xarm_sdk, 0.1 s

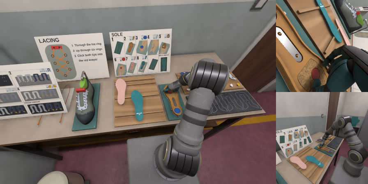R 444 -113 26, 21 0 -98, 0 100 0, 20, tips 14 17 91, 14 61 92, 5 37 62. Base. Camera 13 150 647, 59 -7 -80, -12 -99 0
arm.set_servo_cartesian([444.2, -112.8, 26.5, 180.0, 12.1, -179.7])
arm.set_gripper_position(206)
arm.move_thumb(13.7, 16.9, 90.6)
arm.move_index(14.1, 61.4, 91.7)
arm.move_middle(5.3, 36.8, 62.2)
base.move(0.0, 0.0, 0.0)

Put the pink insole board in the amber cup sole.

arm.set_servo_cartesian([448.1, -84.8, 50.6, 179.9, 11.1, -179.8])
arm.set_gripper_position(365)
arm.move_thumb(12.1, 6.8, 93.6)
arm.move_index(12.4, 71.8, 94.6)
arm.move_middle(5.4, 36.7, 62.5)
base.move(0.1, -0.1, 0.0)
